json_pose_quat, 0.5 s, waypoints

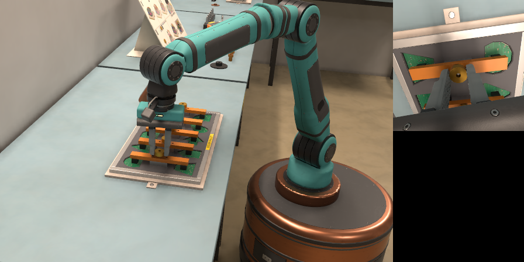R 593 627 61, 0 0 -100, 100 0 0, 24. Camera 461 1683 647, 4 -90 -44, -100 -7 6
{"arm": {"position": [0.593, 0.627, 0.061], "rotation": [0.001, 0.706, 0.708, 0.003], "gripper": 0.024}}

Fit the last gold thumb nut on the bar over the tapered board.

{"arm": {"position": [0.594, 0.626, 0.060], "rotation": [-0.002, 0.861, 0.509, -0.001], "gripper": 0.036}}
